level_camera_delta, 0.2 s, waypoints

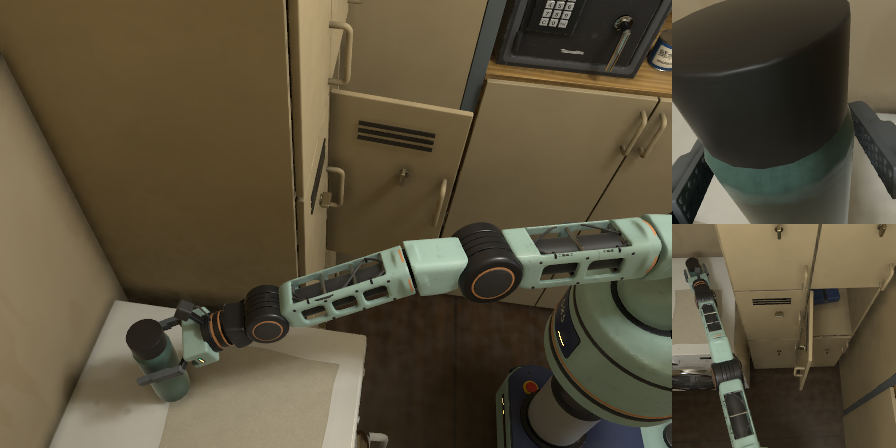R -308 917 425, -93 32 -19, -21 0 98, 80. Camera 1909, 2 78 62, 100 -3 0

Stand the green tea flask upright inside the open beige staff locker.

R500500500500500500460
